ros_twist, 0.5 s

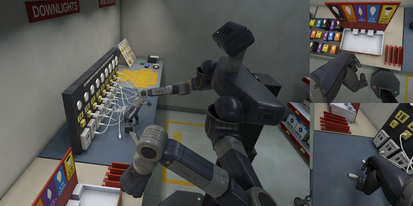R 487 -204 53, -12 12 -99, 69 73 0, 10, tips 17 29 106, 17 65 108, 7 43 74, -10 41 66, -21 40 59. L 355 384 301, -27 -51 -82, -69 -49 53, 11, tips 18 -29 106, 18 -66 107, 6 -44 74, -10 -40 66, -21 -39 60. Base. Camera 312 802 850, 4 -86 -50, -99 -9 8

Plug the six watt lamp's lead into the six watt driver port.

right_twist: {linear: {x: -0.009, y: 0.008, z: -0.026}, angular: {x: -0.06, y: -0.07, z: 0.15}}
right_gripper: {position: 0.010}
right_thumb: {thumb_x: 0.000, thumb_y: 0.000, thumb_z: 0.000}
right_index: {index_x: 0.000, index_y: 0.000, index_z: 0.000}
right_middle: {middle_x: 0.000, middle_y: 0.000, middle_z: 0.000}
right_ring: {ring_x: 0.000, ring_y: 0.000, ring_z: 0.000}
right_little: {little_x: 0.000, little_y: 0.000, little_z: 0.000}
left_twist: {linear: {x: 0.000, y: 0.000, z: 0.000}, angular: {x: 0.00, y: 0.00, z: 0.00}}
left_gripper: {position: 0.011}
left_thumb: {thumb_x: 0.000, thumb_y: 0.000, thumb_z: 0.000}
left_index: {index_x: 0.000, index_y: 0.000, index_z: 0.000}
left_middle: {middle_x: 0.000, middle_y: 0.000, middle_z: 0.000}
left_ring: {ring_x: 0.000, ring_y: 0.000, ring_z: 0.000}
left_little: {little_x: 0.000, little_y: 0.000, little_z: 0.000}
cmd_vel: {linear: {x: 0.000, y: 0.000}, angular: {z: 0.000}}
